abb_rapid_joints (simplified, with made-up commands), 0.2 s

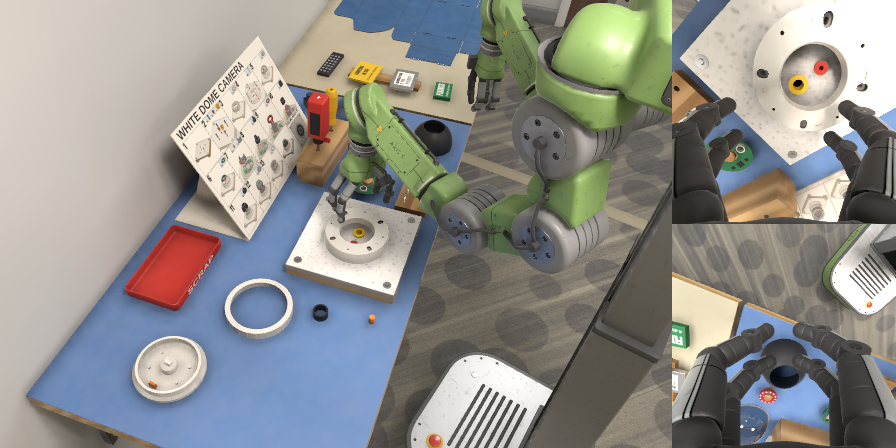R joints 31 -13 46 83 110 160 -51, 404 -387 130, 0 1 -100, -64 77 1, 17, tips 18 -17 147, 18 17 146, -18 16 146, -18 -16 146. L joints -18 -13 57 63 51 -137 -44, 465 72 102, -1 1 -100, 40 92 0, 101, tips 18 62 147, 18 -55 147, -18 -53 147, -18 53 146. Torso joints 825. Base. Camera -27 900 1042, 38 -57 -72, -82 -57 2
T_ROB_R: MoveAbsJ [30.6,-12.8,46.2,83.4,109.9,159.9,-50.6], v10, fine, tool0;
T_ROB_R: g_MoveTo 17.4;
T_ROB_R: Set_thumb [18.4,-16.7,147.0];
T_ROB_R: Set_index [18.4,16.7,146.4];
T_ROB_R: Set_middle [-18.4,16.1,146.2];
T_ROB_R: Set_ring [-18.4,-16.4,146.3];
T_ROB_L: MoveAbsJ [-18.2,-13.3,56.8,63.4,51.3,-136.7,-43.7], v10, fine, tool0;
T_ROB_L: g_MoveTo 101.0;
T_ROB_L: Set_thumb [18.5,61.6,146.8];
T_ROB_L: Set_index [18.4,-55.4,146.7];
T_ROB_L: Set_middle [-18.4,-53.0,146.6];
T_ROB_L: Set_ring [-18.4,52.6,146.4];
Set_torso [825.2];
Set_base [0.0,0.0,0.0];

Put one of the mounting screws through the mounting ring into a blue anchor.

T_ROB_R: g_MoveTo 17.9;
T_ROB_R: Set_index [18.4,16.8,146.3];
T_ROB_R: Set_middle [-18.4,15.6,146.3];
T_ROB_R: Set_ring [-18.4,-16.2,146.2];
T_ROB_L: MoveAbsJ [-20.6,-10.0,55.9,60.3,50.6,-135.1,-41.2], v150, fine, tool0;
T_ROB_L: g_MoveTo 83.9;
T_ROB_L: Set_thumb [18.5,53.3,146.8];
T_ROB_L: Set_index [18.4,-43.4,146.7];
T_ROB_L: Set_middle [-18.4,-41.1,146.6];
T_ROB_L: Set_ring [-18.4,40.2,146.4];
